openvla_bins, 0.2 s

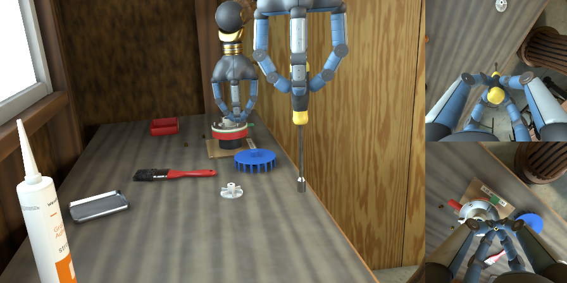R 73 -79 1209, 9 94 32, -6 32 -94, 7, tips 0 -13 179, 13 0 179, 0 13 180, -12 0 179. L 141 -96 657, 8 94 32, 21 -33 92, 26, tips 0 23 177, 22 0 178, 1 -23 178, -21 0 177. Base. Camera 1383, -9 -94 -32

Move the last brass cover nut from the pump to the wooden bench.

116 113 123 128 129 128 0 128 128 128 128 128 128 128 128 128 128 128 128 128 128 128 128 128 128 15 128 128 128 128 128 128 128 128 128 128 128 128 128 128 128
